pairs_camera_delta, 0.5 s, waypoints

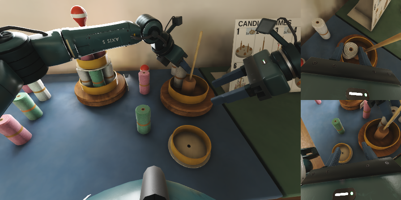R 173 -23 347, -66 35 66, 35 -64 69, 66. L 123 -134 518, 62 28 73, 48 60 -64, 44. Base. Head 1 43. Camera 393, 0 -73 -68

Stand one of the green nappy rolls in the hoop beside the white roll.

R: position x=+0 y=+0 z=+0 | L: position x=+0 y=-7 z=-6 grip=+10 | base forward=+0 left=+0 turn_left=+0.0 | head pan=-0.6 tilt=-0.3
